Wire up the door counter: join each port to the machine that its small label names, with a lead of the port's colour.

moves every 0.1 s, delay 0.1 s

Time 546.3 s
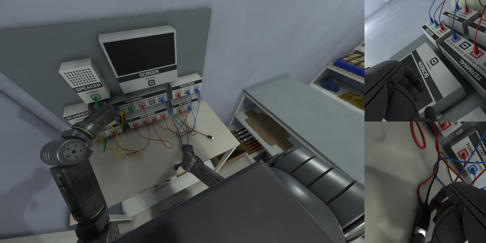C552 R508682327517598512475492597022t513515590i514562591m505536559r492534553l483533548e565626252 L427584331454517587412500453014t514479590i514442591m505463562r492466555l482467550e441626232 E475552

Rm500500497r499500498l500500498 L500500499
hold
R504501501500498500500m500500498r500500498l500500498
R512501505500493500500
R522501509500487499500m500501498r500501498l500501498
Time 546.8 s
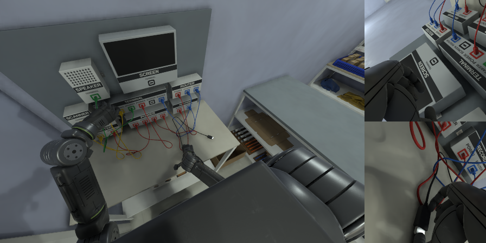C552 R508682327517598512474492596021t513515590i514562591m506537555r492534550l482533545e565626252 L427585331454517587412500453014t514479590i514442591m505463562r492466555l482467550e441626232 E475552

R529501512500483499500
R533501514500480500500
R532500515501478501500t500503500i500496500r500501499l500501500e551474531
R531499516501476500500t500498501i499501501m500500502r500501501l500500501e550469536
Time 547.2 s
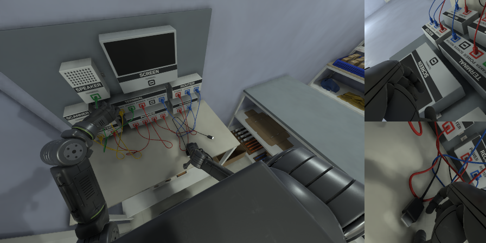C552 R517682331516598515457493590016t514519590i515558590m506537553r492534548l482534543e578622258 L427585331454517587412500453014t514479590i514442591m505463562r492466555l482467550e441626232 E475552

R529499517500475500500t501502501i500497501m500499509r500499508l500498507
R526499516500477500500t501503501i501496501
R517499511
Rt500504500i500495500
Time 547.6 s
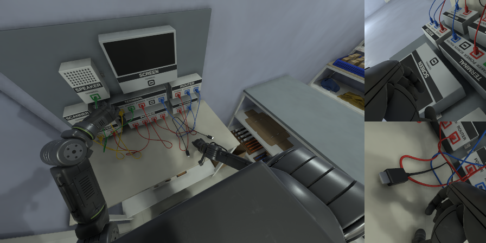C552 R526682337510598520433492574012t514521590i515555591m506536560r492534554l482532548e593611271 L427585331454517587412500453014t514479590i514442591m505463562r492466555l482467550e440626231 E475552

Rt500504500i500495500
Ri500495500
Rt500503500i501495500
Rt500503500i501495500
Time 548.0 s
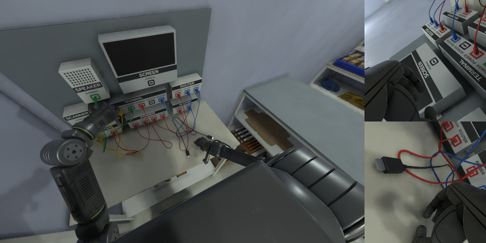C552 R528682338509598520429492570005t514525591i515550592m506536562r492534556l482532550e596608273 L427585331454517587412500453014t514479590i514442591m505463562r492466555l482467550e440626231 E475552

Rt500503500i501495500
Rt500503500i500495500
Rt500504500
Rt500505500e496506491
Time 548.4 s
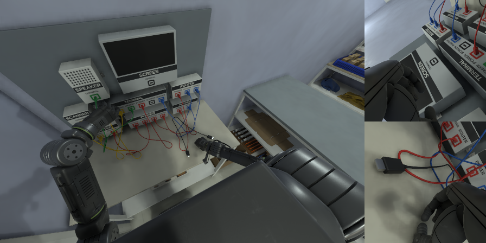C552 R528682338509598520429492570000t515528591i516544592m506536562r492534556l482532550e596608273 L427585331454517587412500453014t514479590i514442591m505463562r492466555l482467550e440626231 E475552

Rt500505500e489514479
Rt500505499e482520468
Rt500503499e476523464
R500499499t501503498i501497498m500500499r500500499l501501499e471523463
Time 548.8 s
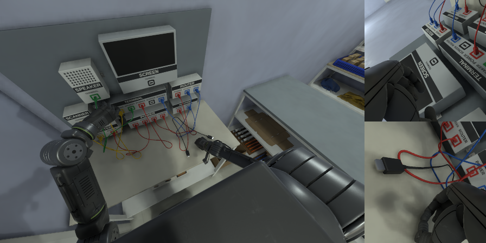C552 R528682338509598520429492570000t514533591i516543592m506536562r492534556l482532550e593612268 L427585331454517587412500453014t514479590i514442591m505463562r492466555l482467550e440626231 E475552

Rm500500498r500500498l501501498e466523464
Rm500500497r500500497e463521467
Rl500500498e472514477
Rt500502499i500497498m500500498r500500498l500500498
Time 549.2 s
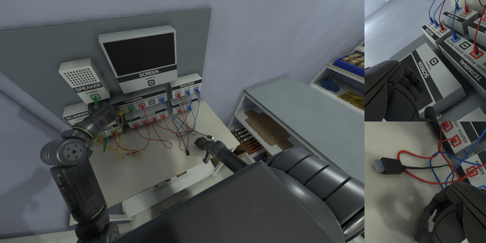C552 R528682338509598520430492570000t515533591i517542592m506537560r492534554l483533548e582620255 L427585331454517587412500453014t514479590i514442591m505463562r492466555l482467550e440626232 E475552

Rm500500498r500501498
hold
hold
Rt500502499i500498499
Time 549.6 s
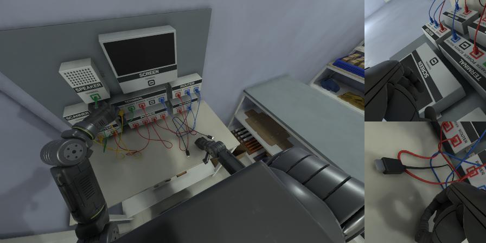C552 R528682338509598520430492570000t515533591i516542592m506537558r492534551l482533547e578622252 L427585331454517587412500453014t514479590i514442591m505463562r492466555l482467550e441626231 E475552

R499495498500499500500t500500499i500499499
R499485498501498500500t500495500i500506500m500500502r500500501l500500501
R496480497502493499500t499488501i498515500m500500504r500500502l500499502
R490483495504485498500t500486501i498517500m500500504
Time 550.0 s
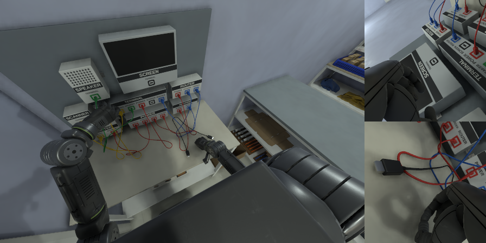C552 R528681338509598520429492570000t514532590i516543591m506537558r492535551l482533547e579621252 L427585331454517587412500453014t514479590i514442591m505463562r492466555l482467550e441626231 E475552

R484492492506477496500m500500503r500500502l500499502
R480497491507472496500t500496499i499505500
R479498491508470496500r500500502l500500501
R479498490508469496500l500501501
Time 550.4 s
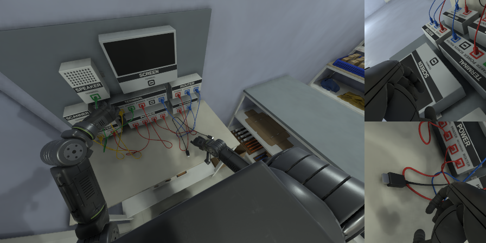C552 R523676336507596528414491551016t514519591i514560591m506536562r492534554l482532549e586617258 L427585331454517587412500453014t514479590i514442591m505463562r492466555l482467550e440626232 E475552

R480499489508468496500e518482539
R480499489507468496500r500499501
R480499490507468496500
R480499491507469495500
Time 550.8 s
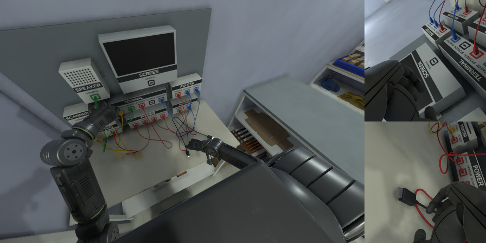C552 R516676333499592539401493515016t514519590i514560592m506536562r492534555l482533550e593611270 L427585331454517587412500453014t514479590i514442591m505463562r492466555l482467550e440626231 E475552

R482499491507471496500
R485499492506476497500
R490499494504482498500
R494499497
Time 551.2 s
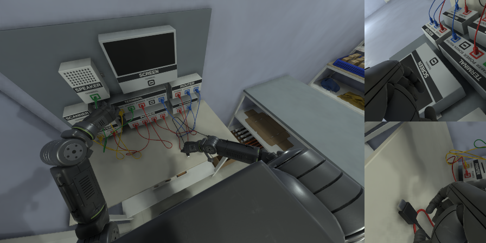C552 R509676330490589545402499480016t514519590i514560592m506536562r492533556l482533550e594606284 L427585331454517587412500453014t514479590i514442591m505463562r492466555l482467550e441626231 E475552

hold
R498499499500499500500
R499499498
hold
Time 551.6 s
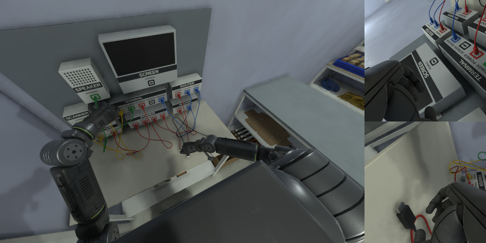C552 R508676330487588545404500471016t514519590i514560592m506536562r492533556l482533550e594604287 L427585331454517587412500453014t514479590i514442591m505463562r492466555l482467550e440626231 E475552

hold
R501507496
R502514493
R502518493
R501515496
